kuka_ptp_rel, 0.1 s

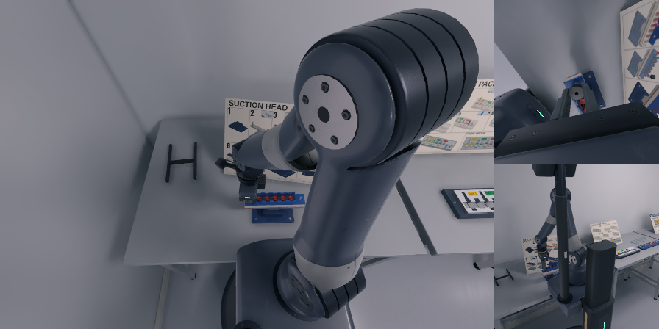R joints -29 21 122 0 37 -54, 307 134 127, 1 0 -100, 99 -13 1, 25. Torso joints 590. Base. Head -2 56. Camera 11 151 744, 56 -2 -83, -3 -100 0

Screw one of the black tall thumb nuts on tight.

PTP_REL {A1 0.03, A2 0.03, A3 -0.04, A4 0.05, A5 0.05, A6 11.33}
GRIP(16.5)
